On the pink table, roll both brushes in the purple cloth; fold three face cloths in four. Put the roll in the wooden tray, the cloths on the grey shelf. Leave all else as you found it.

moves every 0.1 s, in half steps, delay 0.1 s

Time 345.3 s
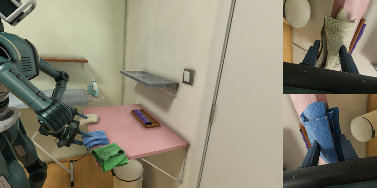C516 R435627447581547535457588481050e428562376 L408628509581547535543412519051e352563552

R500512500502498496516 L500512500502500496516e508506493
R500512500 L500512500
R500514500502500496515 L500514500501500498515
R500514500 L500516500502500496500
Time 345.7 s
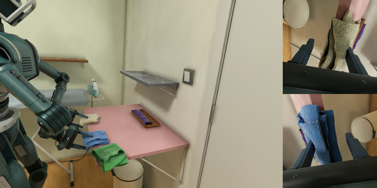C516 R435630447582545536459589482075e427564377 L408631509582545536542411518075e352564550

R500514500501500498500e498506510 L500514500
R500510500 L500508500
hold
R500502500500500500500
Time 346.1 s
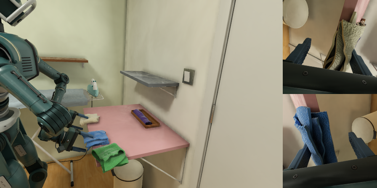C516 R435632447582544536460590482078e427565378 L408633509582544536540410517079e352565549

R500502500
hold
R500500500500500500503 L500502500500500500503
R498492499501500498500 L498492499502500496500
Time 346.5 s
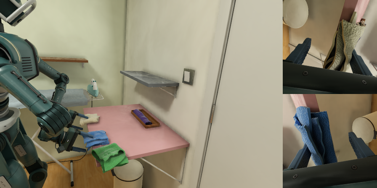C516 R435632447583543536461590482081e427565378 L408633509583543536540410517082e352565549

R498482499503500493500e492506490 L500482500504500491500e488504501
R500480500507500484500e481518485 L500482500507500484500e486512496
R502486501511500476500e474528488 L502486501510500478500e483522488
R504494502512500473500e474530499 L504492502512500473500e477532483
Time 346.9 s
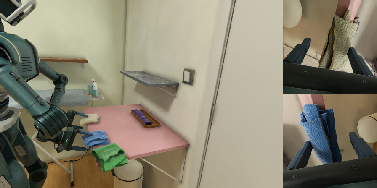C516 R435628447587532538471595487081e423569376 L408629509587532538529405513082e350568548

R505498504513500471503e472532505 L504498502513500471503e475536478
R503498503513500471500e466534502 L502498501511500470500
R502496501512500474497e468530499 L502496501510500474497e487526476
R501494498507500484500 L500494500507500484500
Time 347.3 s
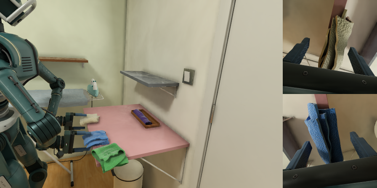C516 R436628448591510540491600496081e417575376 L409629509591509539508400504081e346575543

R498492499504500491497 L499490502503500493497
R497488501 L500484500501500498500
R498486499501500498497 L498482499500500500497e487498509
R498484499501500498500 L498484499
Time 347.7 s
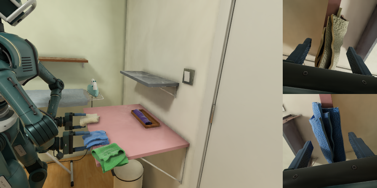C516 R435625448592505540496600498075e416576376 L409626509592506540505400503075e344575543

R496486498501500498497e495502487 L498488499501500498497
R496488498 L500490500
R495490496500500500497 L498492499500500500497
R495490498499500502500 L498492499499500502500
